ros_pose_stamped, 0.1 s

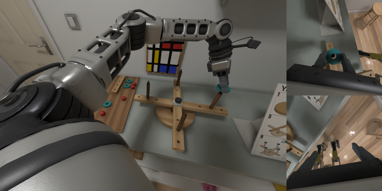R 363 -178 269, 0 0 -100, 0 -100 0, 110. L 569 100 229, 12 -49 -87, -97 -24 0, 45. Base. Head 49 41. Camera 95 64 474, 49 57 -66, 76 -65 0
right_pose: {position: {x: 0.3626, y: -0.1784, z: 0.2687}, orientation: {x: -1.000, y: 0.000, z: 0.000, w: 0.000}}
right_gripper: {position: 0.1100}
left_pose: {position: {x: 0.5694, y: 0.1001, z: 0.2294}, orientation: {x: 0.760, y: -0.596, z: 0.204, w: 0.161}}
left_gripper: {position: 0.0454}
base: {forward: 0.0000, left: 0.0000, turn_left: 0.000}
head: {pan: 0.859, tilt: 0.721}

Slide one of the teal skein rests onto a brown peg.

right_pose: {position: {x: 0.3626, y: -0.1783, z: 0.2687}, orientation: {x: -1.000, y: 0.000, z: 0.000, w: 0.001}}
left_pose: {position: {x: 0.5711, y: 0.0989, z: 0.2224}, orientation: {x: 0.761, y: -0.595, z: 0.204, w: 0.159}}
left_gripper: {position: 0.0355}
